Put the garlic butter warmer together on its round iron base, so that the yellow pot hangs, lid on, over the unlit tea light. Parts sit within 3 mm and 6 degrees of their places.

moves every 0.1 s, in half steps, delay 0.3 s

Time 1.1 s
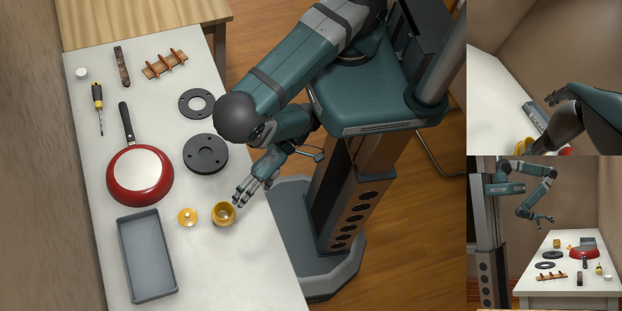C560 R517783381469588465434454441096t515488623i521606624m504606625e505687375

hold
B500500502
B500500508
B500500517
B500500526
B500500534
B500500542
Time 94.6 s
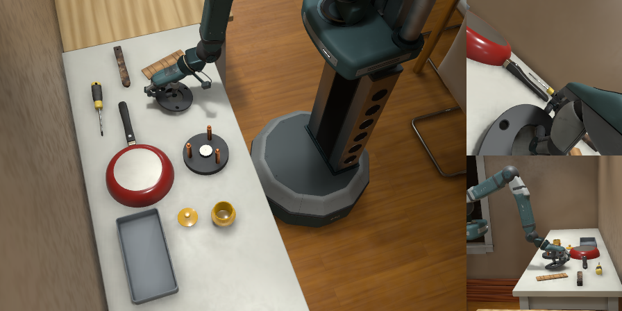C560 R446816485468594493408467479013t517525607i517567608m506538567e510690503

R533462507490500545500
R535456507490500539500
R529448513493502533500
R512444541502508522500
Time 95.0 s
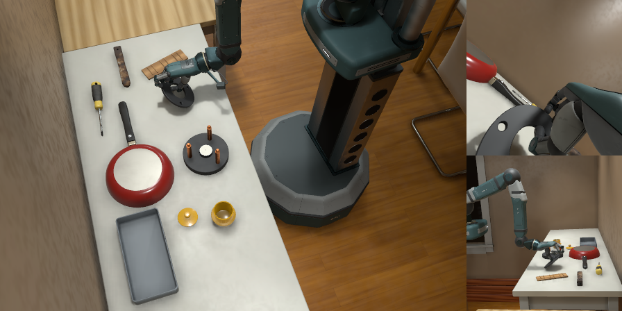C560 R451807486439578486424438483014t517524608i517567608m506538567e508694502

R495446574511514511500
R485462589516518505500
R486484587516518504500
R490508567512514501500
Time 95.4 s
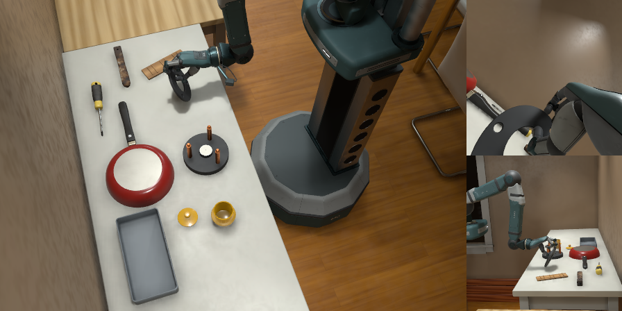C560 R455796492424564488437423486014t519522609i518565606m506538567e506697504

R491518547508510501500
R496514526
R499502510
hold
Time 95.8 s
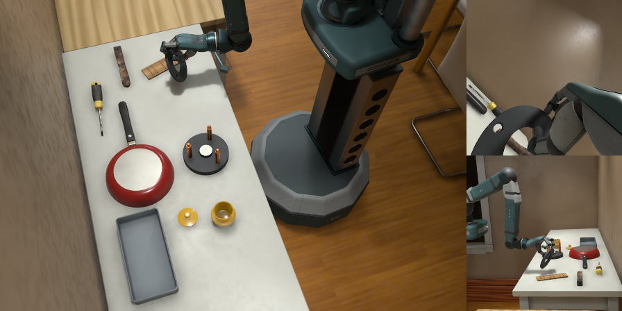C560 R452794508422563503438423486014t519522610i518564606m506538567e506693514

R502498500500500498500
hold
hold
R502512500502500498500
R500526500507500495500
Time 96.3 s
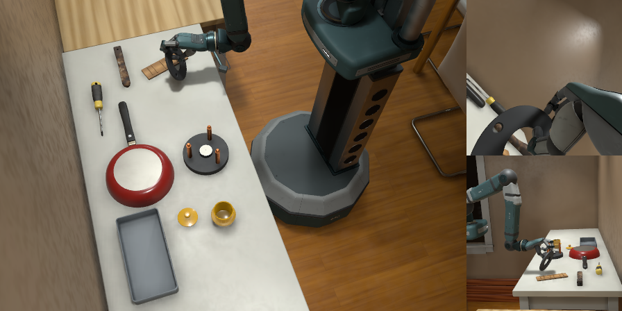C560 R452796510422563504438423486014t519522610i518564606m506538567e505695516

R488528495507498485500
R473522489508498475500
R467520487509496469500
R469524489509496467500
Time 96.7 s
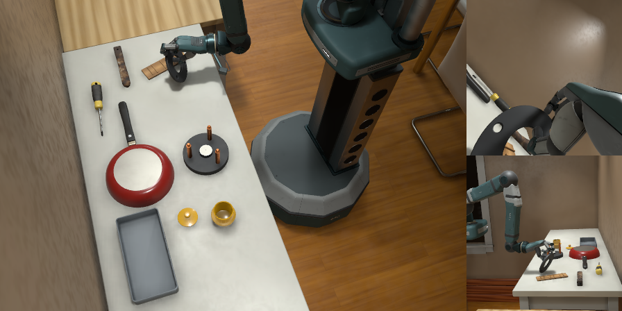C560 R451800510424565506436425483014t519522610i518564606m506538567e505697516

R469528489509496467500
R471530489509496467500
R475532490509496467500
R477534492509496469500
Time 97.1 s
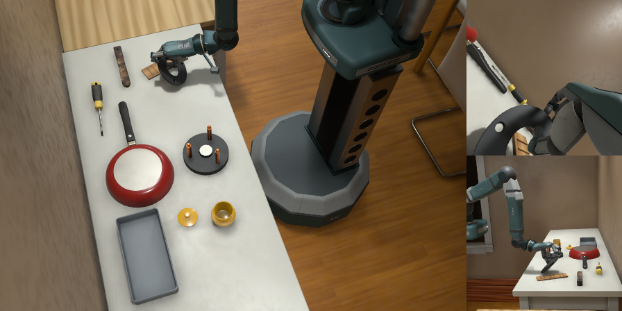C560 R445805508440579509421443477014t518523609i517565608m506538567e507692514

R480538494511494469500
R482538494511494469500
R486532495511494471500
R490528495508494475500
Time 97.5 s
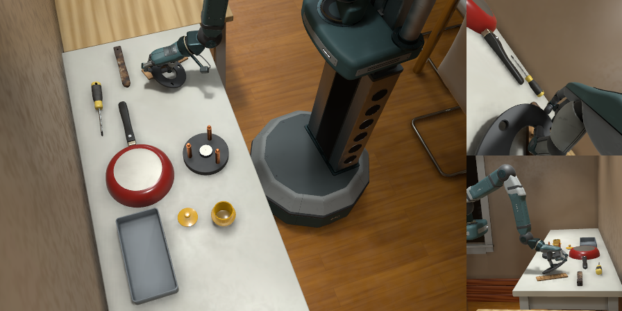C560 R440813506460591513411465471014t518524608i517566608m506538567e509689513

R494522495508494481500
R496516498505494486500
R498508498
R498504498500500498500
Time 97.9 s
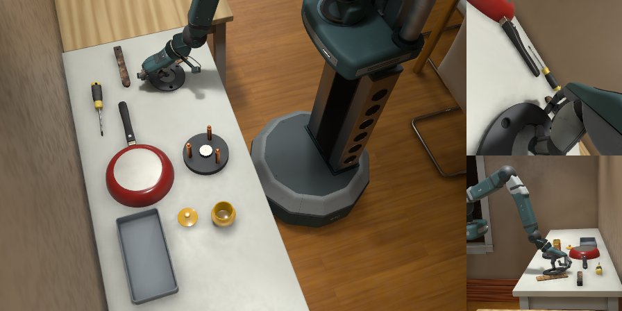C560 R438820506479596518407486465013t518524607i517567609m506538567e508691513

R500502496500500500500
hold
Rt500513495i503486492
R500502498500500502500t500505499i501495498
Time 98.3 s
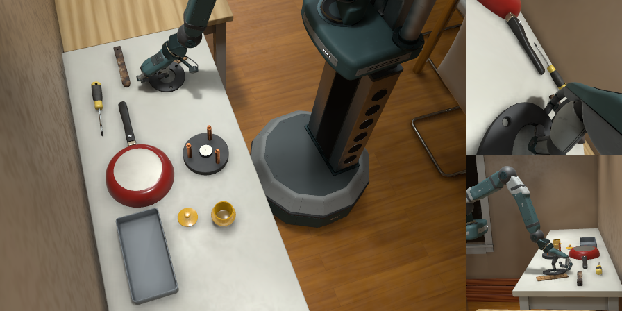C560 R438822506484597520407492464013t518525607i517567609m506538567e507692513

Rt500499500i500501500
Rt500496501i499503500
Rt500494500i499505500
Rt498492500i499509499m500502504
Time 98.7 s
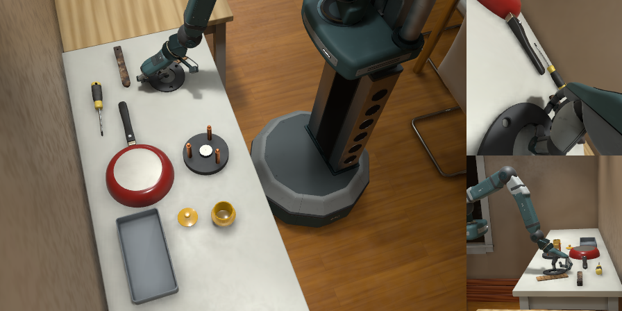C560 R438822506483597520407492463013t518525607i517568609m506538567e507692513

Rt499497500i500506499m500504505
Rt499500500i500503499m500504506
hold
Ri500499499m500502503
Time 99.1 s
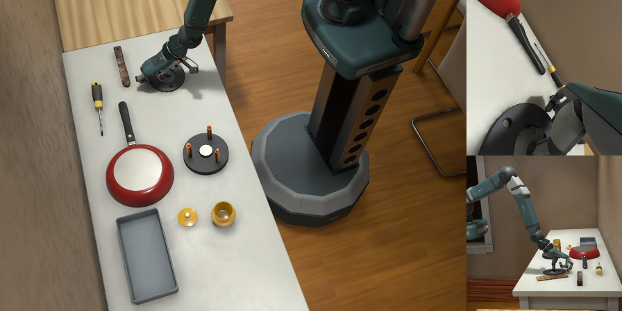C560 R438822506483597520407491463024t517518607i516574609m506539569e507692513

hold
hold
R500502502496504504500
R502504504491508509500
R503504506489510509500
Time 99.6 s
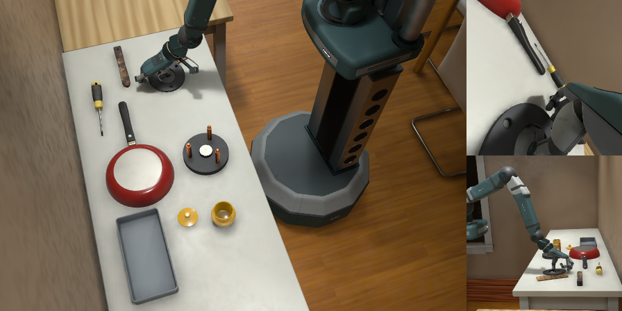C560 R438822505483597520407491463026t516519607i516575607m506543574e507692512

R501504506491510509500
R502504502493506505500
R502502500
hold
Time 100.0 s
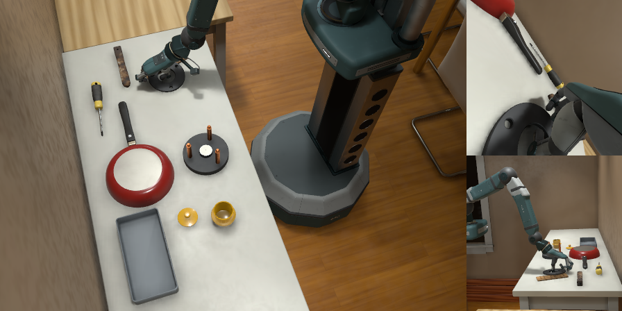C560 R438823506479597516406485469026t516519607i516575607m506544574e507693513

hold
Rt500504499i500495500
hold
hold
Ri500501500
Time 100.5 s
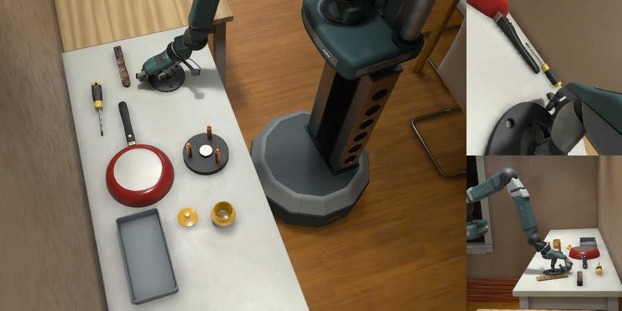C560 R438823506477596514406482472026t516519607i516575607m506544574e506694513

Rt500501500
Ri500501500
Rt501503500
Rt501504500
hold
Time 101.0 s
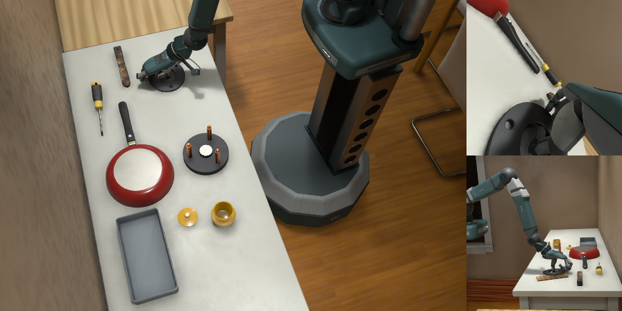C560 R438823506478596514406482472020t516523606i517573607m506544574e506694513

hold
Rt500499500i500497500
Rt500503498i501493498m501500497
R498498500
R498494500503498494500t500505498i501494498m500500497
R498488500503498490500t501506499m500500497
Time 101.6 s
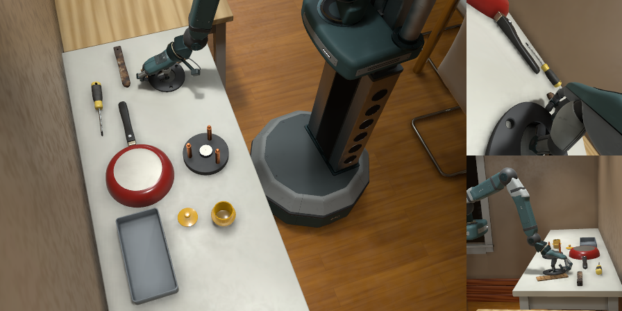C560 R438823506477596514406482472017t517526606i517572608m506544574e506694513

R498480500503498486500t501507498i501494498m500500497
R500476500501500486500t501509498i501493498m500500497
R498474500497504488500t500510496i501492498m500500497
R500472502493508491500t500512494i501491497m500500497
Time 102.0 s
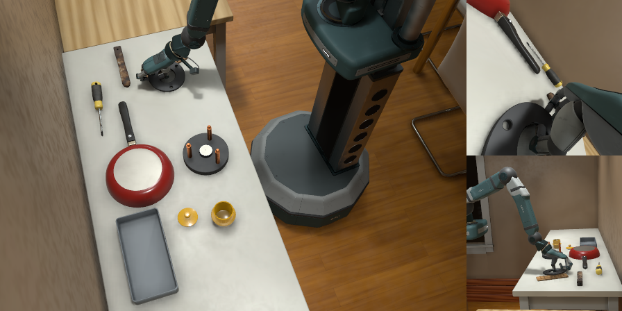C560 R438822506481597515405486471015t517526606i517569607m506544571e507692513

R500468502491512493500t500514493i502490497m500500497
R500470502491512493500t500515492m500500497
R498472502491512493500t500516492i502488496m500500497
R500478502493510493500m500501498
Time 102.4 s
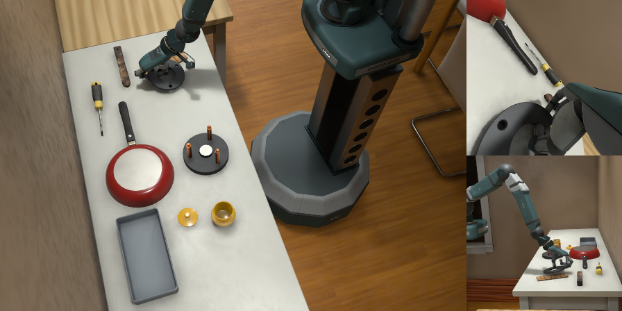C560 R438817506489598514404493473015t519526608i517568606m506544567e509688514

R500484500494506495500
hold
R502496500500500498500
hold
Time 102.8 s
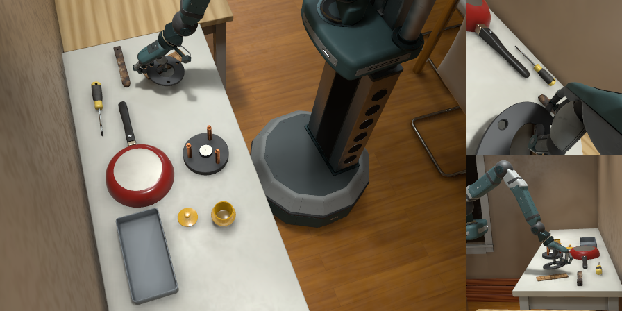C560 R438812506494600508402496482015t519526608i517568607m506544563e512684514

Rm499496500
hold
R500498500m499496501
hold
hold
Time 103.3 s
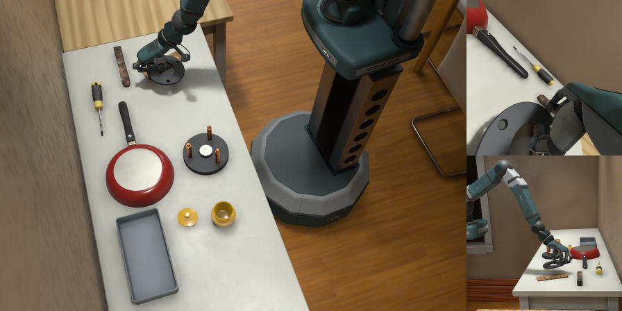C560 R439812506495600507402496483015t519526608i517568607m506544563e512683514

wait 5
R505478492500498498500
R510460479500496498500
R520452456500492496500
R533458433501486494500
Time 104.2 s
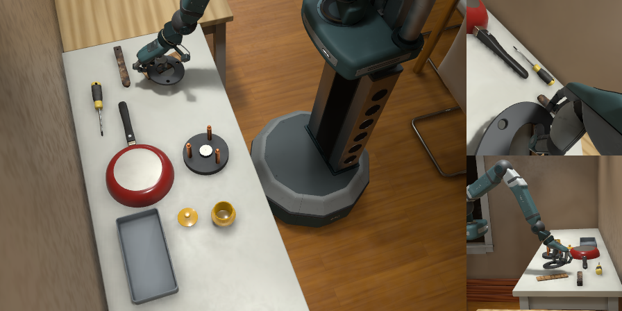C560 R438812506495600507402496483013t519526608i517568607m505540564e512683514

R540464417501482494500
R543470408501482494500
R545476404501480494500
R545478402501480494500
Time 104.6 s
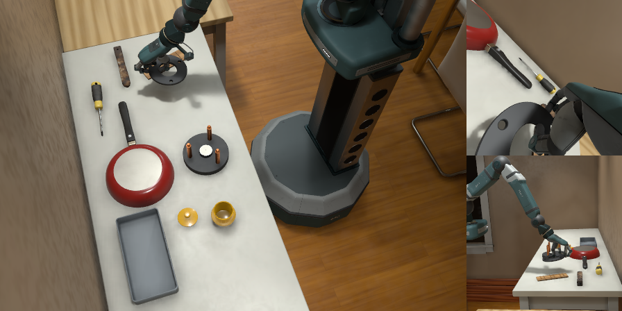C560 R442804498496600507403498477013t518526608i517569607m505540564e517676511

R546480400501478494500
R546478400501478494500
R546478400501478494500
R546478400501478494500
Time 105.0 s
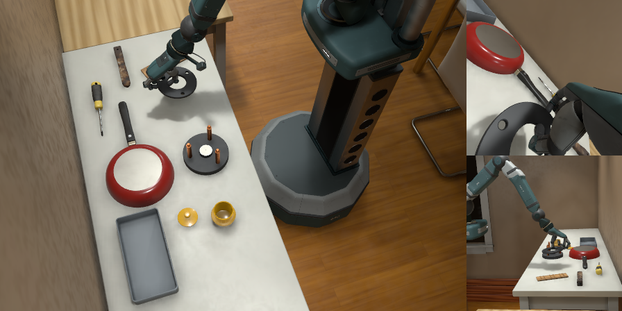C560 R452799479498600507407501463013t518526608i517569607m505540564e523671502

R546478400501478494500
R546480400501478494500
R548484400501478494500
R547490402501478494500
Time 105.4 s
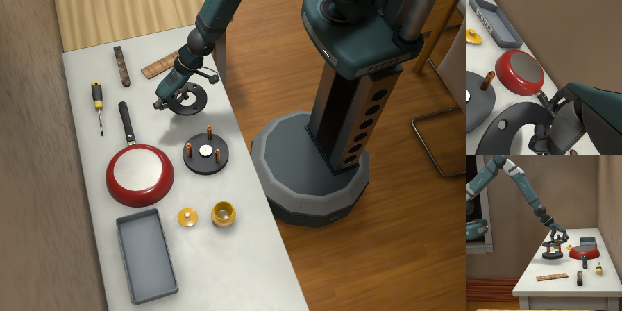C560 R461795458500600508414504449013t518526608i517569607m505540564e529669494

R543504410500482496500
R535520425500484496500
R525532450502490496500
R512534475500494498500
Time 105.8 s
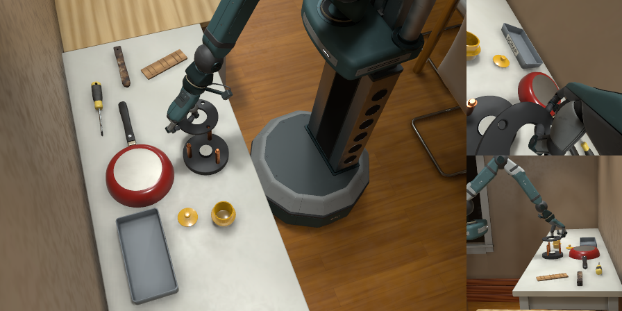C560 R470792438501600510424507436013t518526608i517569607m505540564e534668486

R507522491
hold
R502496498500500498500
hold
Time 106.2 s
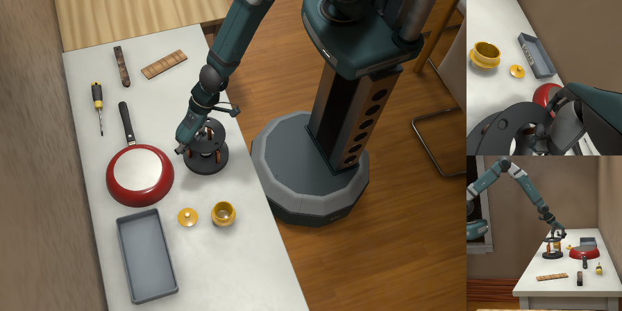C560 R475798427502599511429509430013t518527608i517569607m505540564e534673479

hold
R500500502
R500504504500500500500
R500508504
